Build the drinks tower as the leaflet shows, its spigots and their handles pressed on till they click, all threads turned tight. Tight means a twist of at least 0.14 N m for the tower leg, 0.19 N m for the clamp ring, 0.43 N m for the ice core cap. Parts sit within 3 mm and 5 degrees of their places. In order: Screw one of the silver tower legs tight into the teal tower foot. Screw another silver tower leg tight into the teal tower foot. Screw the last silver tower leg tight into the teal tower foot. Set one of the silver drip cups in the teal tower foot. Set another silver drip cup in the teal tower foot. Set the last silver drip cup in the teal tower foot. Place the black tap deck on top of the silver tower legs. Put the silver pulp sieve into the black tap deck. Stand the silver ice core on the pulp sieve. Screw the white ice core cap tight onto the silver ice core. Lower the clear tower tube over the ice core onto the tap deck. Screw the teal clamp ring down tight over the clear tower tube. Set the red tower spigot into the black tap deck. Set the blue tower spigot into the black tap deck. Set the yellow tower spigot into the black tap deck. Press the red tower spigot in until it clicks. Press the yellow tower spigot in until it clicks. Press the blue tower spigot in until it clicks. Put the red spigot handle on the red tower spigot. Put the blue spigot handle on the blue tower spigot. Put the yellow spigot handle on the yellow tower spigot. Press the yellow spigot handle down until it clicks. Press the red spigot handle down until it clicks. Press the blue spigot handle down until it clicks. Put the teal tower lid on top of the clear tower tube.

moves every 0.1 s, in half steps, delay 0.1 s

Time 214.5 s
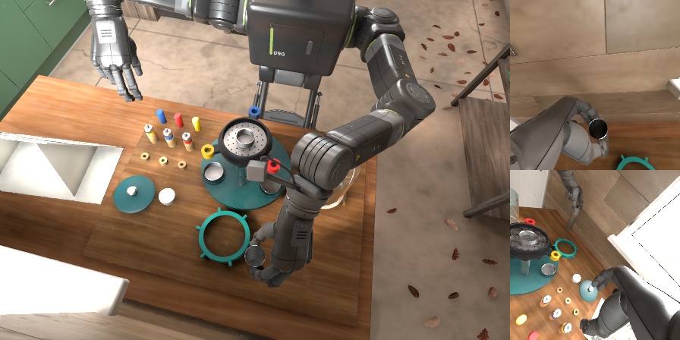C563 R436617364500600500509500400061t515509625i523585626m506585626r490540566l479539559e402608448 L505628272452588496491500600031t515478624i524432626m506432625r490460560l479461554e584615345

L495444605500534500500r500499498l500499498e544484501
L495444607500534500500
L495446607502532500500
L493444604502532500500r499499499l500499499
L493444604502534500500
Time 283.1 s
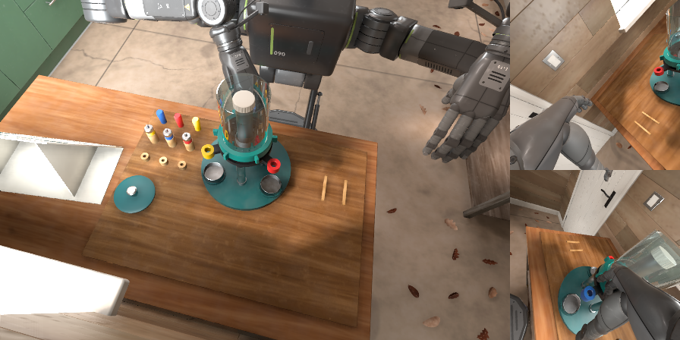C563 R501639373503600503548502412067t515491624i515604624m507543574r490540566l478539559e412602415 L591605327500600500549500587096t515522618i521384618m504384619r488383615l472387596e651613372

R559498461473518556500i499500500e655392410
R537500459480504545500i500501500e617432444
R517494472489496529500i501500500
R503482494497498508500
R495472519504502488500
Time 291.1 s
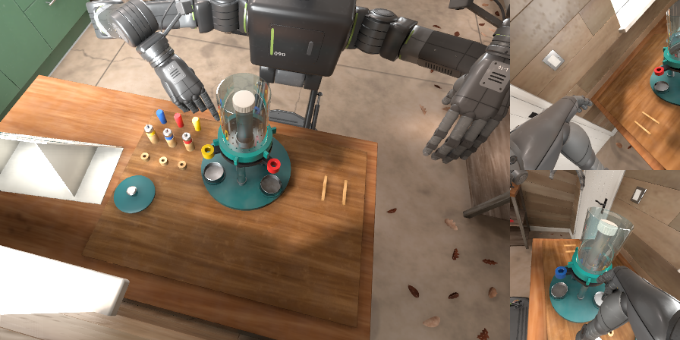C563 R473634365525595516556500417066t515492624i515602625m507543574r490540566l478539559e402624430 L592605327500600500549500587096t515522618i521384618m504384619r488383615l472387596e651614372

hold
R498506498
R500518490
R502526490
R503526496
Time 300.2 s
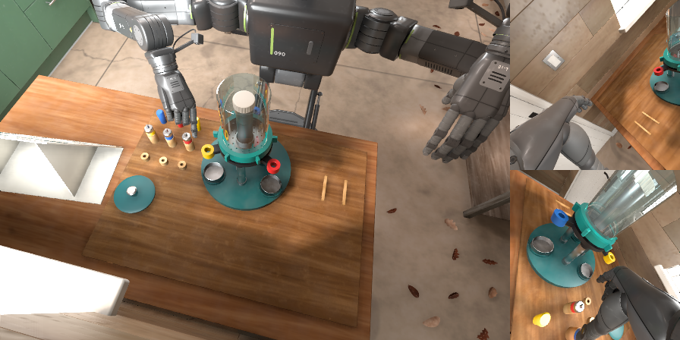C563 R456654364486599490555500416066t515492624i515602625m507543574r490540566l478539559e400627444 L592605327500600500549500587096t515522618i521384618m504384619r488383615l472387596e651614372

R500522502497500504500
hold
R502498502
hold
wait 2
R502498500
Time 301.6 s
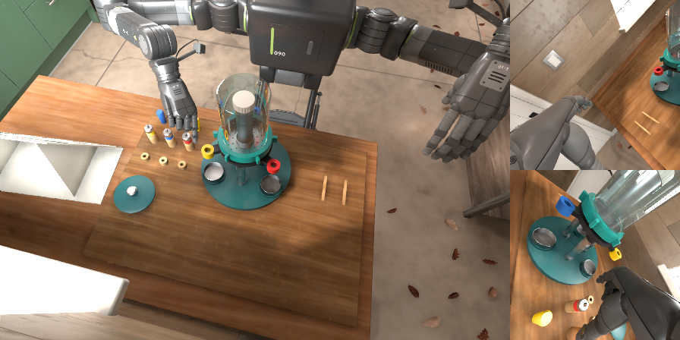C563 R456658364483598489555500417066t515491624i516601625m506543577r490540566l478539559e400628446 L592605327500600500549500587096t515522618i521384618m504384619r488383615l472387596e651614372

Ri506504499m501559536
Ri503504499m502549517
Rm502527502
hold
hold
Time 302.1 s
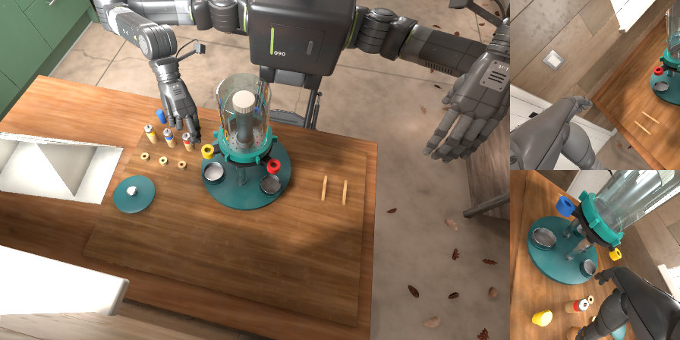C563 R456658364483598489555500417096t515488623i524606624m506603626r490540566l478539559e400628446 L592605327500600500549500587096t515522618i521384618m504384619r488383615l472387596e651614372

hold
R498514500t500510501i500494501m500494500
R494530497t500515501i500489501m500488500
R492542497t500515500i500488500m500487500
R492542497t500512500i500489500m500488500
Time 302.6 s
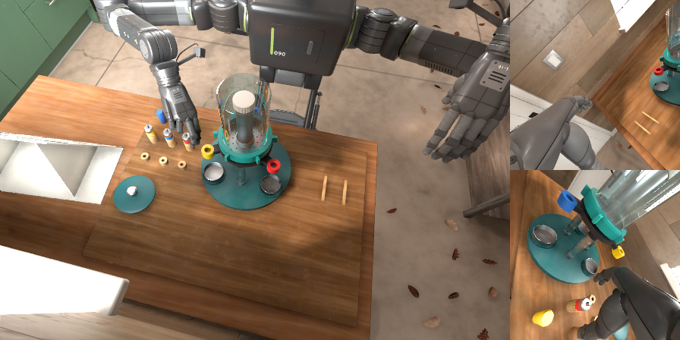C563 R455662363483598489555500417082t515500624i523596626m507597625r490540566l478539559e400629446 L592605327500600500549500587096t515522618i521384618m504384619r488383615l472387596e651614372

R494538499t500513500i500488500m500488500
R494530499t500514500i500487500m500488500
Rt500513500i500488500m500488500e499496506
R500504502t500509500i500488500m500488500
Rt500502500i500495500m500490500
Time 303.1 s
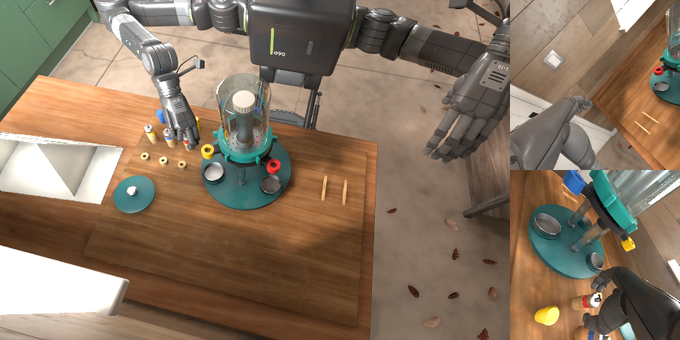C563 R454670362483598489555500417047t515518624i523579625m506580625r490540566l478539559e400630448 L592605327500600500549500587096t515522618i521384618m504384619r488383615l472387596e651614372

R502498502t500501500i500495500m500495500
Ri500498500m500499500
Rt501510498i500494499m500496499r500500498l501500499
Rt500504500i500496500m500495500r500501500l501500500
Rt500503500i500496500r500500501
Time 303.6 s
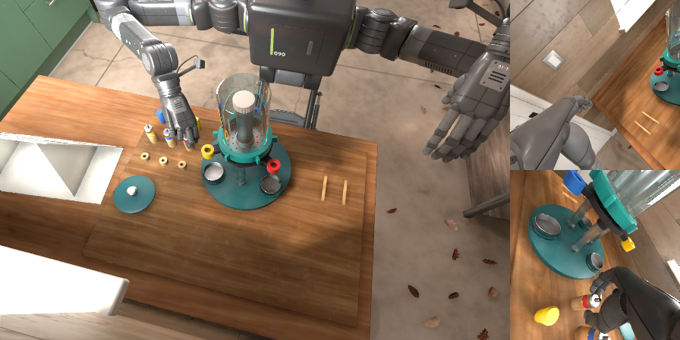C563 R454670362483598489555500417028t515526623i523569625m506569625r490540565l479539559e400630448 L592605327500600500549500587096t515522618i521384618m504384619r488383615l472387596e651614372

Rt500501501i500497500m500496500r500500501l500500501
Ri500496500m500495500
Rt500503500i500496500
Rt500501500i500496500m500501500
Rt500503500i500499500m500499500
Rt501509498i500497499m500496499r500500498l500500498
Rt501513496i499495498m500494498r500500497l501500497
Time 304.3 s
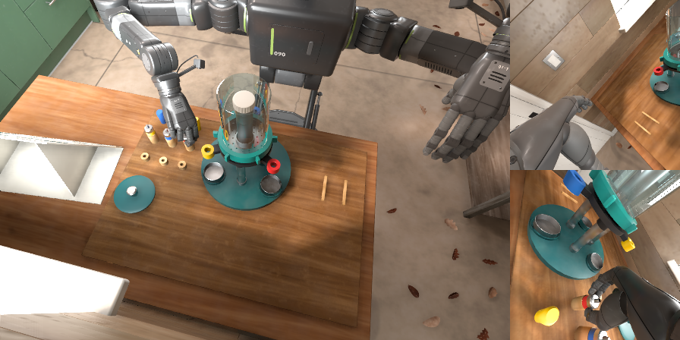C563 R454670362483598489555500417022t515527625i524564626m506564625r490540566l479539560e400630448 L592605327500600500549500587096t515522618i521384618m504384619r488383615l472387596e651614372

Rt501510497i499496498r500500497
Rt501511497i499495498r500500497l501501497
Rr500500497
Rt500511497r500500497l500500498
Ri499494499m499495498r500500497l500500498
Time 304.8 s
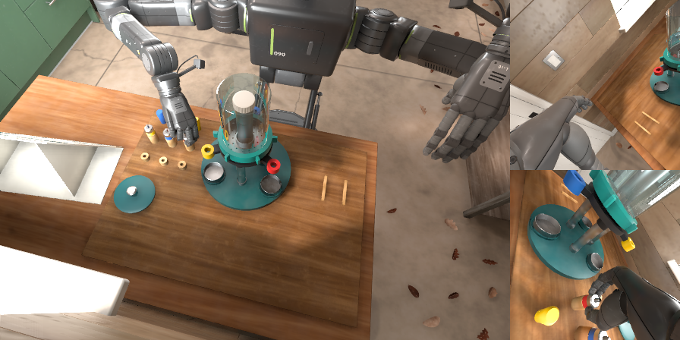C563 R454670362483598489555500417019t516529624i524564625m507563625r490540562l479540555e400630448 L592605327500600500549500587096t515522618i521384618m504384619r488383615l472387596e651614372

hold
R500492502t501512497m500494498r500501497l500501498
R500464502l500501498
R500430500
R502394500r500501499l500501499
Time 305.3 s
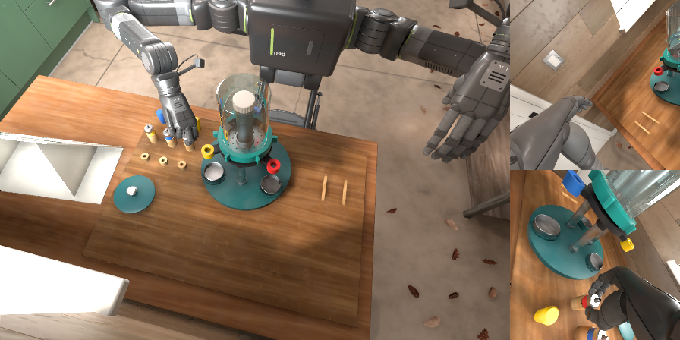C563 R454668362483598489555500417019t515529624i523564625m506563625r490541558l479540552e400629448 L592605327500600500549500587096t515522618i521384618m504384619r488383615l472387596e651614372

R502370500t501513496i499493498m499493497l500501499
R504360501t501515496i499492498r499501499
R506360499r499501499e508460440
R511362498t501516495i499491497m500492497e510452437
R513358494r500501499
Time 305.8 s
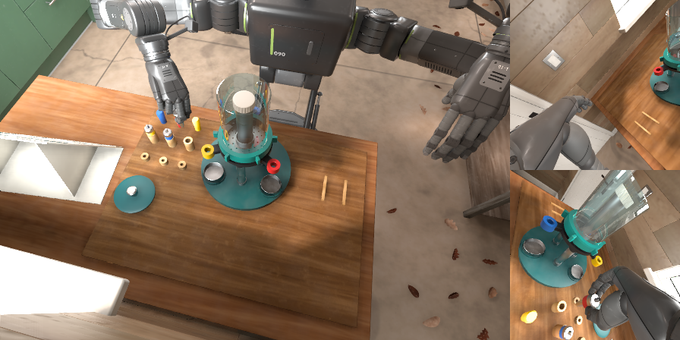C563 R454639362484598489555500417019t516530624i524564625m506563625r490542556l478542551e401624439 L592605327500600500549500587096t515522618i521384618m504384619r488383615l472387596e651614372

R518360491
R524362488
R533368483
R544374477e553416424
R565388464e563414427
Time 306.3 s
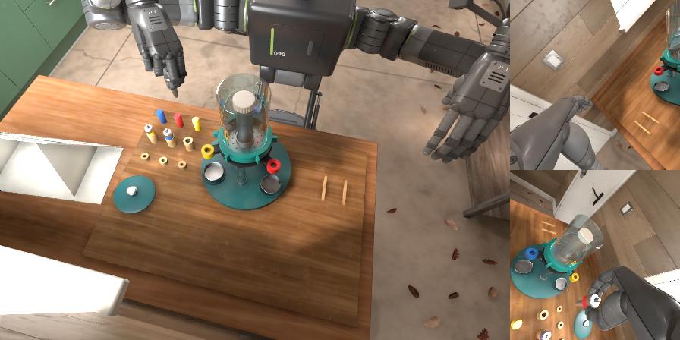C563 R459605359484598489555500417018t516530624i524563625m506563625r490543556l478542551e408609420 L592605327500600500549500587096t515522618i521384618m504384619r488383615l472387596e651614372

R583408453
R599430443
R608444437
R612456435498506500500
R614466434498514500500
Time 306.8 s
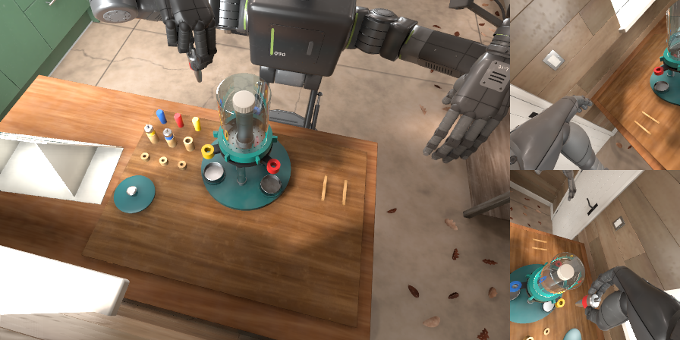C563 R477586349484598490555500417018t516530624i524563625m506563625r490543556l478542551e426590402 L592605327500600500549500587096t515522618i521384618m504384619r488383615l472387596e651614372

R616482434498536500500e611442451
R614498434500558500500e622444459
R599524441498568502500e612452474
R579554452498568502500e592470481
R550588466498568500500e562492482
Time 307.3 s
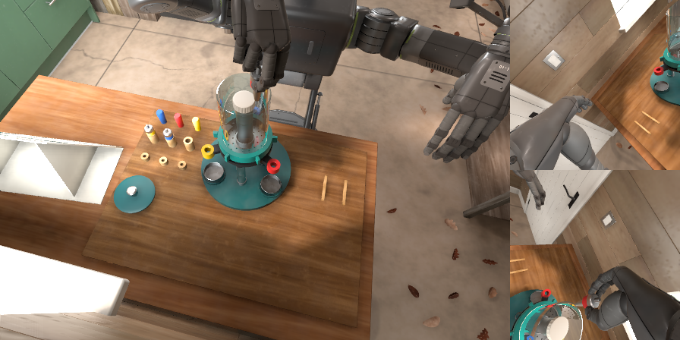C563 R508582332481598496525501403018t516530624i524563625m506563625r490543556l478542551e454577391 L592605327500600500549500587096t515522618i521384618m504384619r488383615l472387596e651613372

R530614481498572498500e545500483
R514630490500574500500e538510480
R507632495500574500500e542510479
R505624497500570500500e546514477
R502610498498564500500e543520475
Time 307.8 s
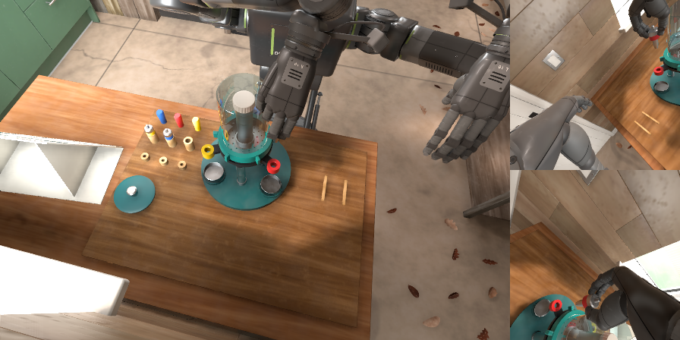C563 R516609327481598508467501406018t516530624i524563625m506563625r490543556l478542551e466576387 L592605327500600500549500587096t515522618i521384618m504384619r488383615l472387596e651613372

R500590500498550500500e533526473
R498566502500534500500
R495536503500518500500
R497512504
hold
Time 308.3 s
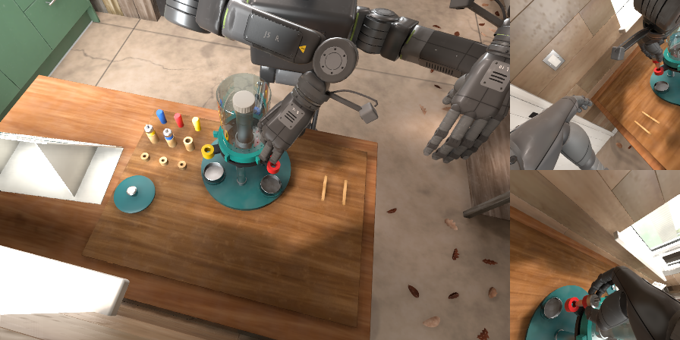C563 R517629326485598514435501424018t516530624i524563625m506563625r490543556l478542551e473581382 L592605327500600500549500587096t515522618i521384618m504384619r488383615l472387596e651613372

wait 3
R497498504
hold
hold
R498498502t500516495
hold
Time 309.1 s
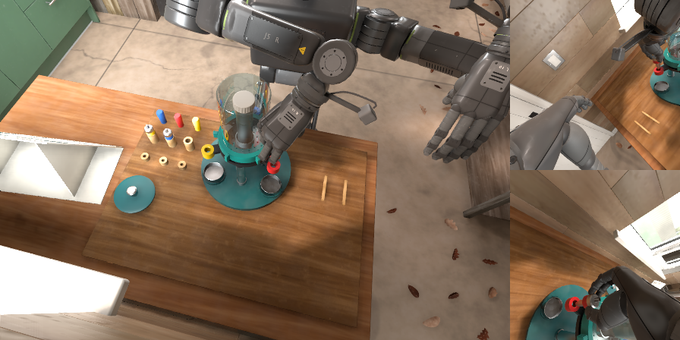C563 R516630327485598514434501425018t516530624i524563625m506563625r490543556l478542551e473581382 L592605327500600500549500587096t515522618i521384618m504384619r488383615l472387596e651613372

hold
R497500504
R499504504496500501500
R499508504
R499508504
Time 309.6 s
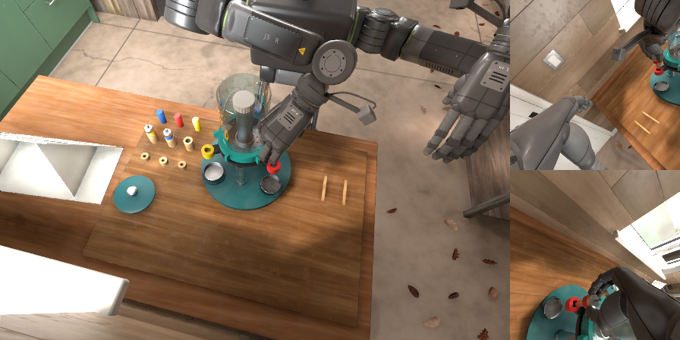C563 R516630327485598513434500425018t515530624i524563625m506563625r490543556l478542551e473582382 L592605327500600500549500587096t515522618i521384618m504384619r488383615l472387596e651613372

R497508504
R498510502
R498510502
R500510502
R499508504
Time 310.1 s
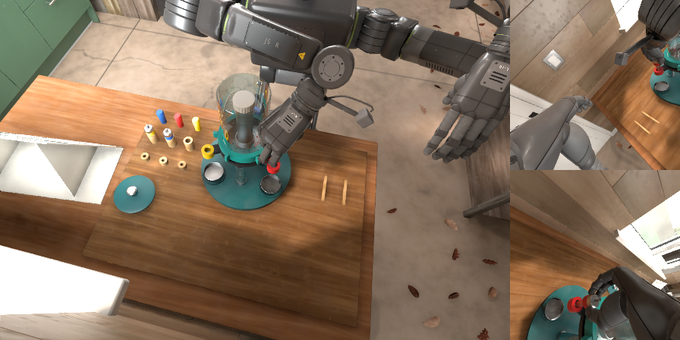C563 R516633327485598512434499425018t515530624i524563625m506563625r490543556l478542551e472583381 L592605327500600500549500587096t515522618i521384618m504384619r488383615l472387596e651613372

R499508504
R498508502
R498510502
R498510502
R497510504
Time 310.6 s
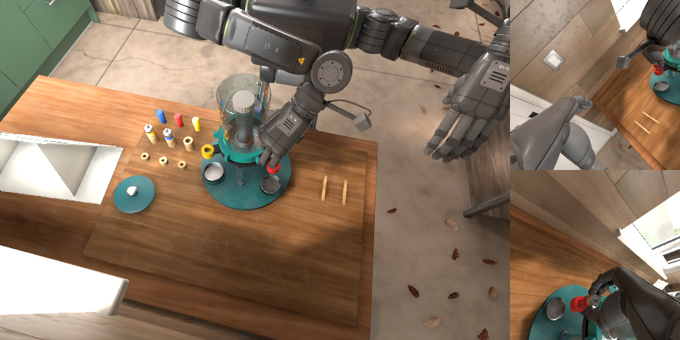C563 R516636327485598512434499425018t515530624i524563625m506563625r490543556l478542551e472584381 L592605327500600500549500587096t515522618i521384618m504384619r488383615l472387596e651613372

R497510504
R497510504
R498508502
R498508502
R498508502
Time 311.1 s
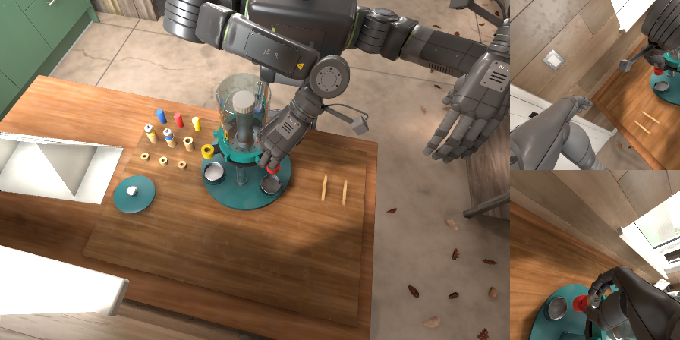C563 R516639327485598512434499425018t515530624i524563625m506563625r490543556l478542551e471585380 L592605327500600500549500587096t515522618i521384618m504384619r488383615l472387596e651613372

R498510502t502516496i498491497
R498508502
hold
hold
Rt502513497i499493498m500494498
Rt500504499i500498499m500498499
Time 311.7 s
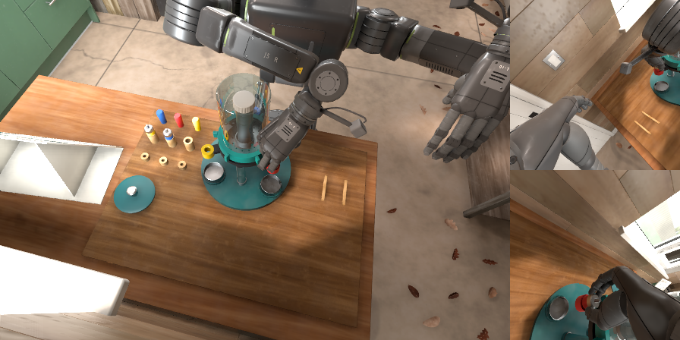C563 R516641327485598512434499425019t515529624i523563625m506562625r490543556l478542551e471586379 L592605327500600500549500587096t515522618i521384618m504384619r488383615l472387596e651613372

Rt500499500i500501500m500501500
Rt500499500i500501500
Rt500499500i500502500m500502500
R499498504t500498500i500503500m500503500
Rt500495500i500506500m500507500r500499501l500499501
Rt501491499i500509500m500510500r500497503
Rt501493499r500498506l501498505
Rt500496500m500505500l501499504
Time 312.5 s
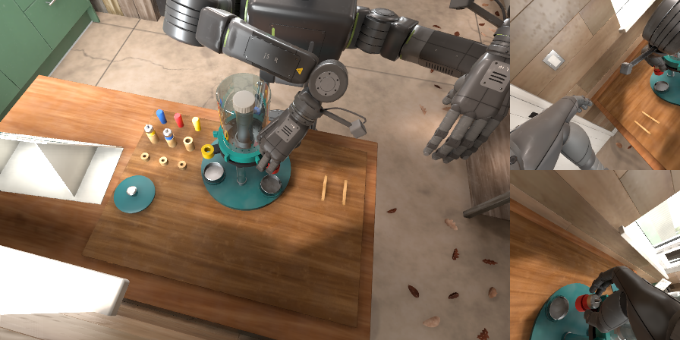C563 R516641327485598512434499425033t515522624i523570625m506570625r490541557l478541551e471586379 L592605327500600500549500587096t515522618i521384618m504384619r488383615l472387596e651613372

Rr500500503
Ri500501500r500500502l501499503
Rr500500502
Rr500500502l500499503
Rr500500502
R500496502r500500502
R500490500r500500502l500501501
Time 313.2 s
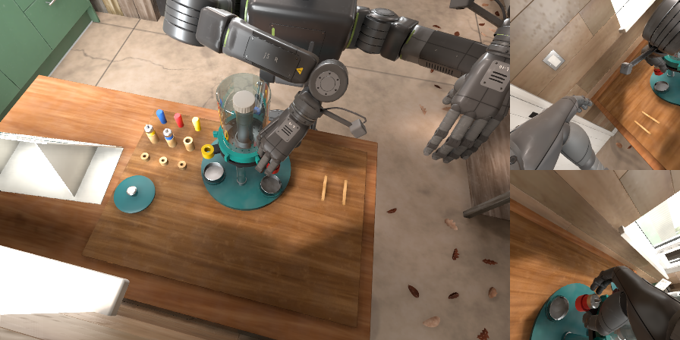C563 R516641327485598512434499425042t515518624i524575625m506575625r490540565l478538559e471586379 L592605327500600500549500587096t515522618i521384618m504384619r488383615l472387596e651613372

R504462499
R505434493500498500500e518476513
R491416482500490500500e509468520
R468420470500482500500
R434438455500476500500
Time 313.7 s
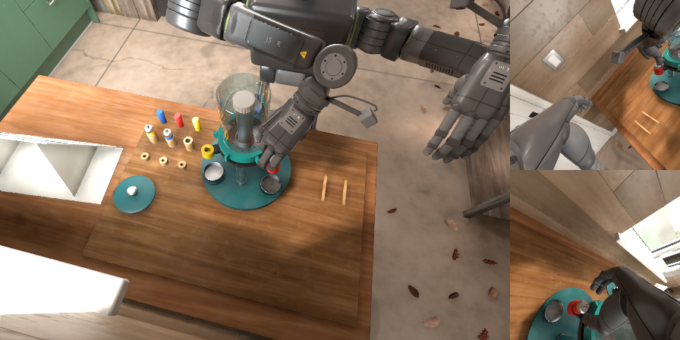C563 R517631325484598512436499423042t515518624i524575625m506575625r490540566l478539560e473582382 L592605327500600500549500587096t515522618i521384618m504384619r488383615l472387596e651613372

R409464447500474500500
R391486448500472500500
R385496459498472500500e414514520
R383502483498472500500e401514532
R380504505498472500500e391516545
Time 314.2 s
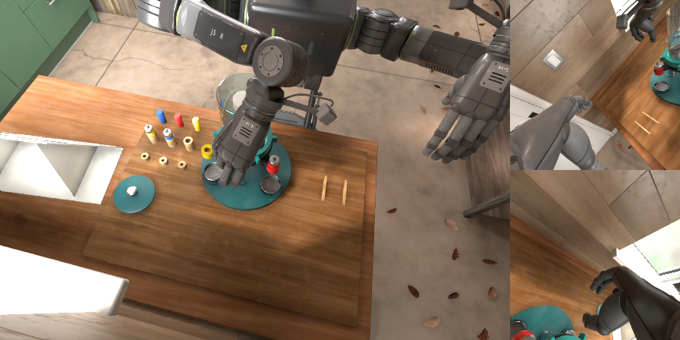C563 R493623311482598508456499410042t515518624i524575625m506575625r490540566l478539560e458583385 L592605327500600500549500587096t515522618i521384618m504384619r488383615l472387596e651613372

R385508532500472500500e387520556
R392510553500472500500e387522571
R403512575500472500500
R414512589500474498500
R425512599500474498500
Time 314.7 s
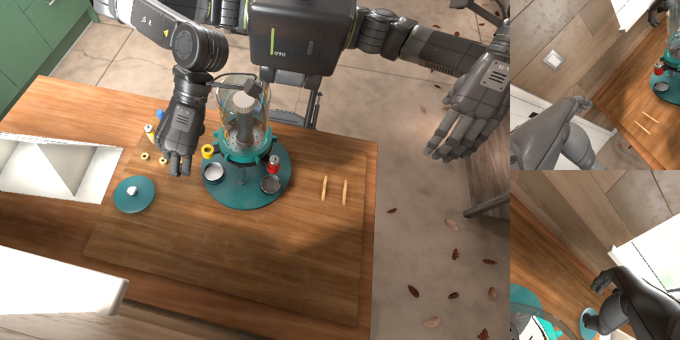C563 R467626321480598503478499402042t515518624i524575625m506575625r490540566l478539560e431588400 L592605327500600500549500587096t515522618i521384618m504384619r488383615l472387596e651613372

R434512603502474500500
R439514610502472500500e425544609
R445518611502472500500e435550613
R450526609502472500500e442560616
R452540606502472500500
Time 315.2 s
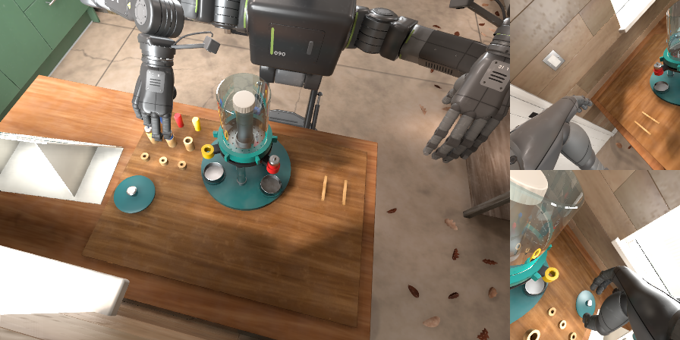C563 R453629343480598499499499400042t515518624i524575625m506575625r490540566l478539560e409598425 L592605327500600500549500587096t515522618i521384618m504384619r488383615l472387596e651613372

R458560594502474498500
R464580581502474498500
R474594559502474500500
R483598540500474500500
R492582521500480500500
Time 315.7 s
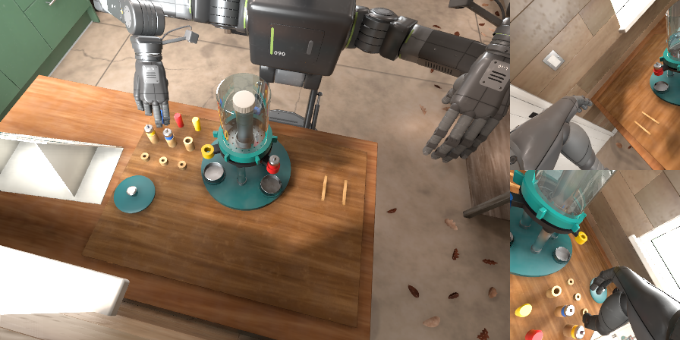C563 R442647365481598495523500403042t515518624i524575625m506575625r490540566l478539560e401618450 L592605327500600500549500587096t515522618i521384618m504384619r488383615l472387596e651614372

R496562512500486500500
R499532504500492500500
hold
R502500500
hold
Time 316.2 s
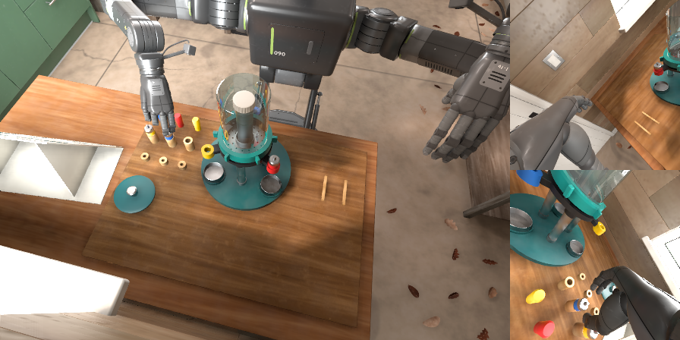C563 R441658367481598493532500405042t515518624i524575625m506575625r490540566l478539560e400624458 L592605327500600500549500587096t515522618i521384618m504384619r488383615l472387596e651614372

hold
R500498502
R500502502t500503500i500498500m500498500
R496522499t500505500i500496500m500495500
R492544497t500505500
R490556496t500505500i500496500m500495500
R490550498t500504500i500497500m500495500
R494530501t500504500i500497500m500495500
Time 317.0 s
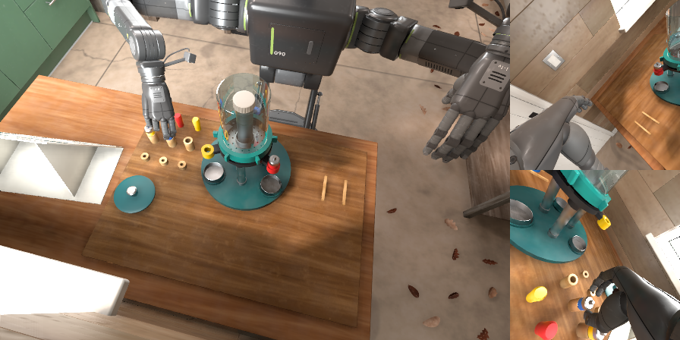C563 R440665366481598494532500405032t515523624i524571625m506570625r490540566l478539560e400626458 L592605327500600500549500587096t515522618i521384618m504384619r488383615l472387596e651614372

R498512502t500504500i500497500m500495500
Rt500504500i500497500m500495500
Rt500505500i500497501m500495500
Rt500502500i500497501m500501500
Rt500499500i500496500m500501500
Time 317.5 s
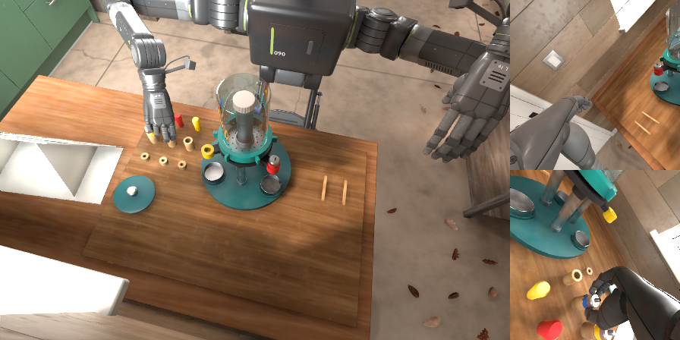C563 R439670366481598493532500405022t515528625i524566625m506564626r490540566l478539560e401627459 L592605327500600500549500587096t515522618i521384618m504384619r488383615l472387596e651614372

Ri500494500
Rt500506499i500497499m500497499
Rt501513497i499495498m500494498r500500498l501500498
R502498500i499495498r500500497
Rt501512497i499494498m500494498r500500497l501500497
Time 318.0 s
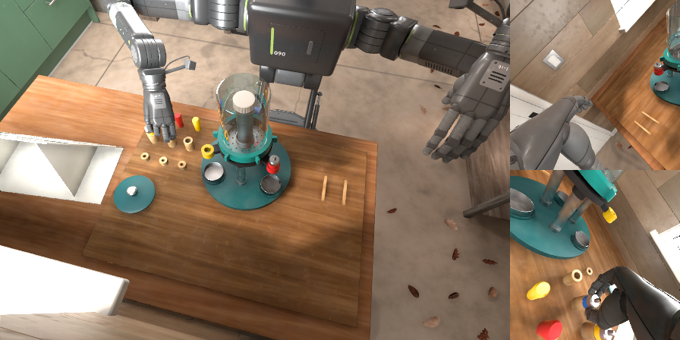C563 R439670366481598493532500405020t515529625i524564626m506564625r490540566l479539559e401627459 L592605327500600500549500587096t515522618i521384618m504384619r488383615l472387596e651614372

Rt501513497i499493498r500500497
Rr500500497l501500498
Rr500500497l500500498
Rr500500497l500500498
R500480502
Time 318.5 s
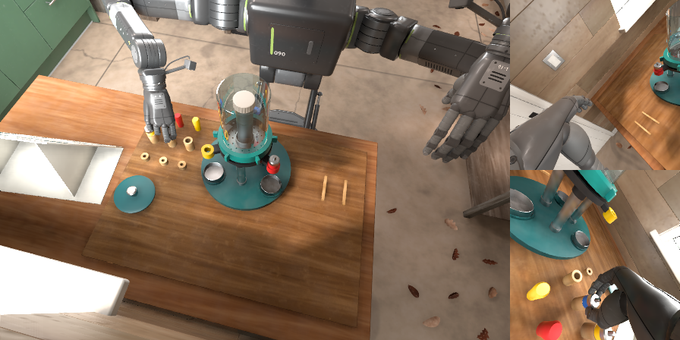C563 R440670366481598493532500405019t515530625i524564625m506563625r490540561l479539556e401626459 L592605327500600500549500587096t515522618i521384618m504384619r488383615l472387596e651614372

R500450502r500501497l500501498
R505414505500490500500
R515388509500472500500
R535384520500452500500r500501499l500501498
R561392534500440500500t502514496i499493498m499493498
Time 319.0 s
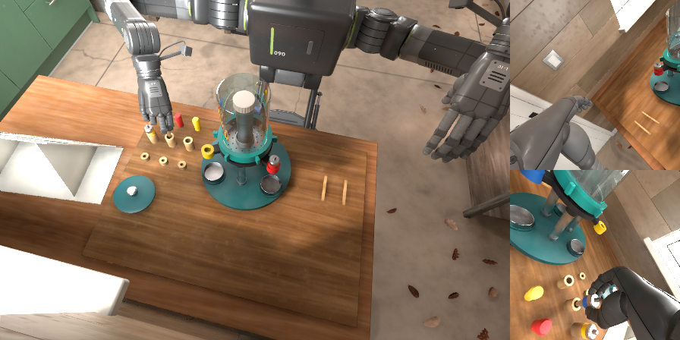C563 R440659366482598493536500407019t515530625i524564625m506563625r490541558l479540553e400625458 L592605327500600500549500587096t515522618i521384618m504384619r488383615l472387596e651614372

R585412548500434500500t502516495i499492498m499493497e503472482
R600430555500432500500t502518494i498491497m500492496r499501499e504464478
R609442554502432500500l500501500
R614448549502432500500r500501499
R617452538502432500500m500493497r500501499
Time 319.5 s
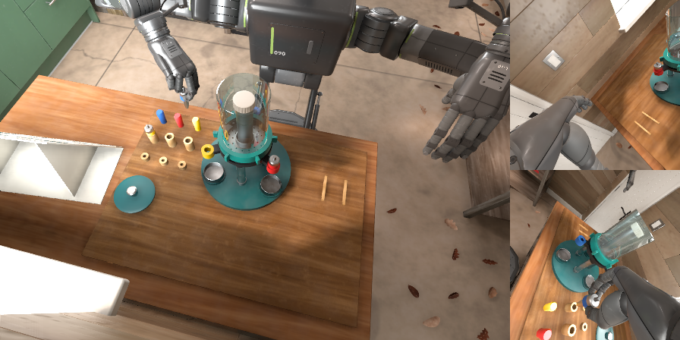C563 R460636377488598483580500440018t515530624i524564625m506563625r490542556l478542551e401617453 L592605327500600500549500587096t515522618i521384618m504384619r488383615l472387596e651613372

R622456522500432498500
R624462498502440498500e529424399
R623470469502454498500e543420385
R610484445500472500500e551430385
R593498430500486498500e551450397
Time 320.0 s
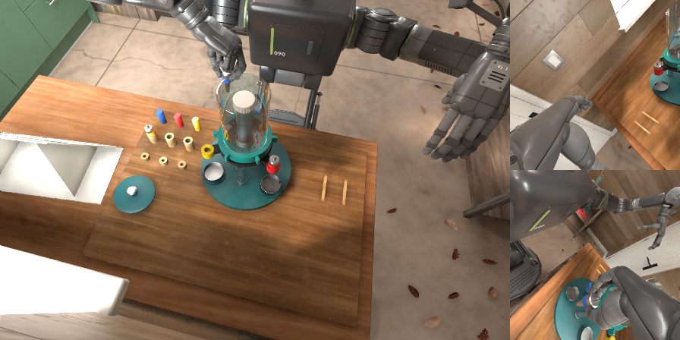C563 R489626380497598480599501487018t515530624i524564625m506563625r490543556l478542551e407601432 L592605327500600500549500587096t515522618i521384618m504384619r488383615l472387596e651614372

R567514436
R539530458
R515530480
hold
R498504502t501512496i499493498m500495498
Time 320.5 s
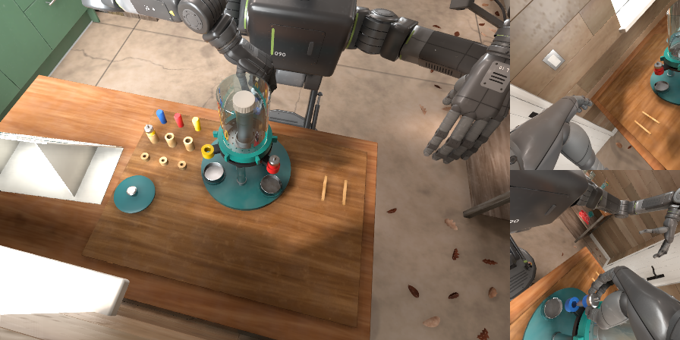C563 R505629368498598481600500494018t515530624i524564625m506563625r490543556l478542551e415594415 L592605327500600500549500587096t515522618i521384618m504384619r488383615l472387596e651614372

hold
hold
hold
hold
hold
hold
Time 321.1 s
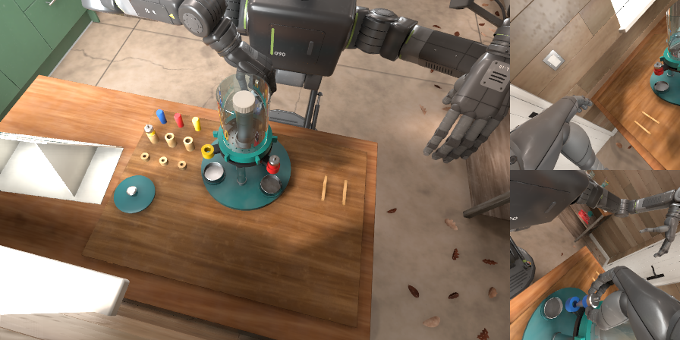C563 R504630368499598480600500493018t515530624i524564625m506563625r490543556l478542551e415595415 L592605327500600500549500587096t515522618i521384618m504384619r488383615l472387596e651614372

hold
R498500502
R496504501502500498500
R496510501504500499500
R498510502
R500510502
R500510502
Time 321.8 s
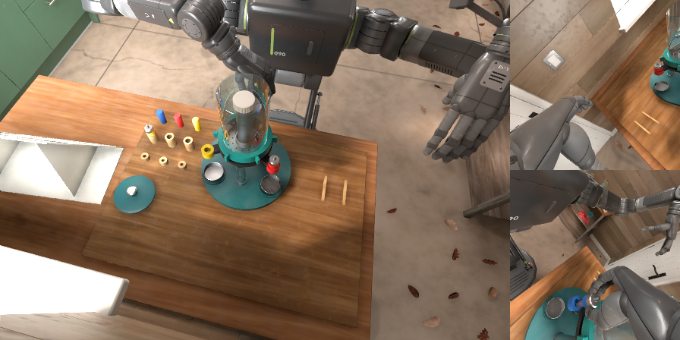C563 R504632367499598482600500493018t515530624i524564625m506563625r490543556l478542551e415596415 L592605327500600500549500587096t515522618i521384618m504384619r488383615l472387596e651614372

R499512504
R500512502
R498510502
R498510502
R498510502
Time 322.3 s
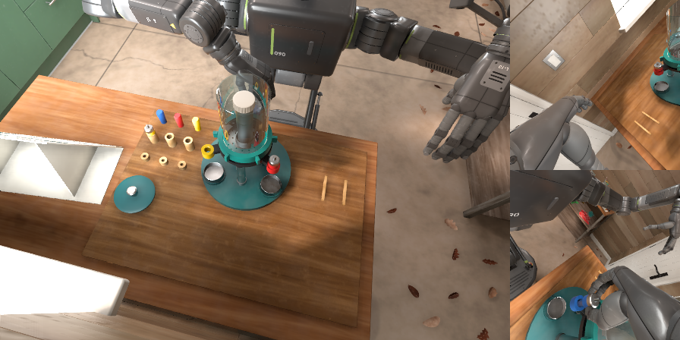C563 R504635368499598482600500493018t515530624i524564625m506563625r490543556l478542551e414597414 L592605327500600500549500587096t515522618i521384618m504384619r488383615l472387596e651614372

R500512502
R500512502
R499510504
R500510502
R500510502
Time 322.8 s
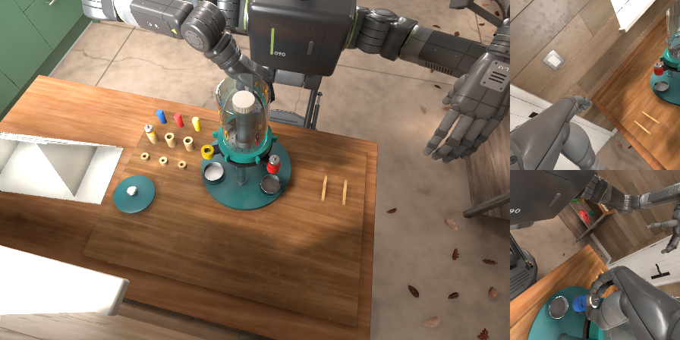C563 R504638368499598482600500493018t515530624i524564625m506563625r490543556l478542551e414598414 L592605327500600500549500587096t515522618i521384618m504384619r488383615l472387596e651614372

R500510502e500500500
R498510502e502496502
R498508502e498502502
Re500504498
hold
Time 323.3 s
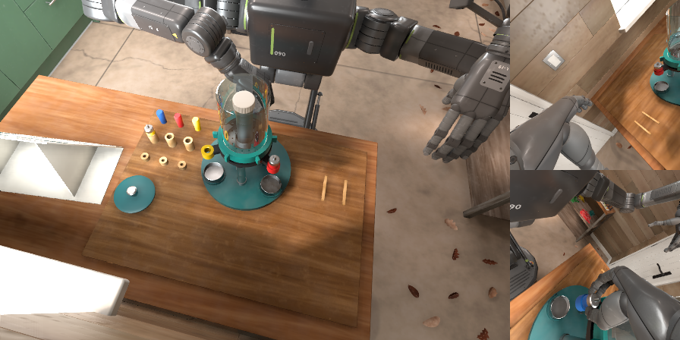C563 R504641368499598482600500493018t515530624i524564625m506563625r490543556l478542551e414599414 L592605327500600500549500587096t515522618i521384618m504384619r488383615l472387596e651614372

hold
Rt501506498i499497499m500497499
Rt500501500i500500501m500499500
Rt500499500i500501500m500501500
Rt500499500i500502500m500502500
Rt500498500m500503500
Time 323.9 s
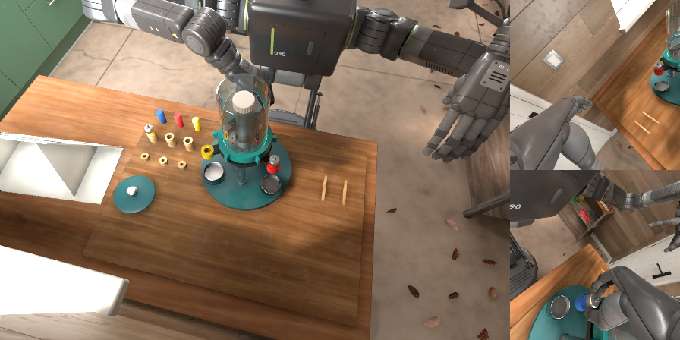C563 R504641367499598482600500493021t515528624i524565626m506563625r490543556l478542551e414599414 L592605327500600500549500587096t515522618i521384618m504384619r488383615l472387596e651614372

R499498504t500498500i500503500m500503500
Rt500492500i500508500m500508500r500499504l501498502
Rt500492500i500509500m500509500l500499503
Rr500498507l501498505
Rt500497500l500499503
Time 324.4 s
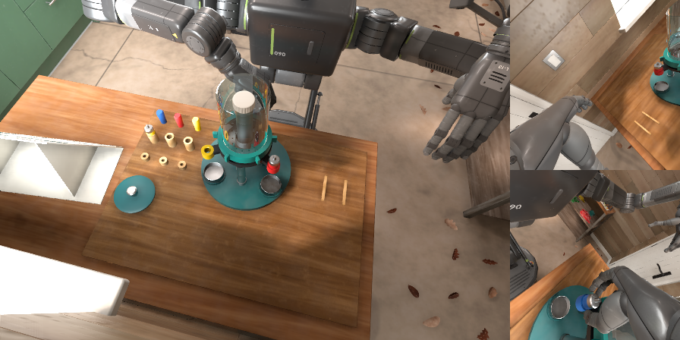C563 R504641368499598482600500493033t515523624i524571626m506570625r490542558l478541552e414599414 L592605327500600500549500587096t515522618i521384618m504384619r488383615l472387596e651614372

Rr500500503
Rr500500502l500500502
Rr500500502
Rr500500502
Rr500500502l500500502
R500496502
R499478506
